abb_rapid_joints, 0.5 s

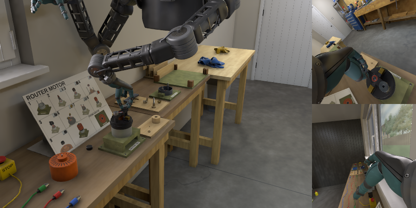R joints 7 27 28 142 49 -78 45, 475 -318 1425, 56 55 -62, 83 -40 39, 96, tips 15 -12 123, 21 106 124, 4 106 125, -13 107 122. L joints 63 -9 -98 62 95 -100 -133, 348 -87 1024, 1 0 -100, 89 -46 1, 14, tips 15 -32 124, 24 -61 125, 5 -61 125, -11 -43 56. Torso joints 755. Base. Camera 1327 596 1548, -81 -43 -40, -47 88 -1
T_ROB_R: MoveAbsJ [6.8,26.9,28.3,141.6,48.7,-77.8,44.6], vmax, fine, tool0;
T_ROB_R: g_MoveTo 96.0;
T_ROB_R: Set_thumb [15.0,-12.0,123.1];
T_ROB_R: Set_index [21.1,105.7,124.2];
T_ROB_R: Set_middle [4.0,106.3,125.3];
T_ROB_R: Set_ring [-12.5,106.7,121.6];
T_ROB_L: MoveAbsJ [63.4,-8.6,-98.2,62.1,94.7,-100.3,-133.1], vmax, fine, tool0;
T_ROB_L: g_MoveTo 13.5;
T_ROB_L: Set_thumb [14.6,-32.4,124.3];
T_ROB_L: Set_index [23.6,-60.9,125.4];
T_ROB_L: Set_middle [5.3,-60.9,124.9];
T_ROB_L: Set_ring [-10.8,-42.9,55.8];
Set_torso [755.0];
Set_base [0.0,0.0,0.0];

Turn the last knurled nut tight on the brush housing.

T_ROB_R: Set_thumb [14.9,-12.0,123.1];
T_ROB_L: MoveAbsJ [57.6,4.9,-88.2,74.2,96.2,-84.0,-97.8], vmax, fine, tool0;
T_ROB_L: g_MoveTo 24.7;
T_ROB_L: Set_thumb [15.4,-27.1,124.6];
T_ROB_L: Set_index [24.0,-66.6,125.5];
T_ROB_L: Set_middle [5.3,-65.4,125.0];
T_ROB_L: Set_ring [-10.8,-42.9,55.7];
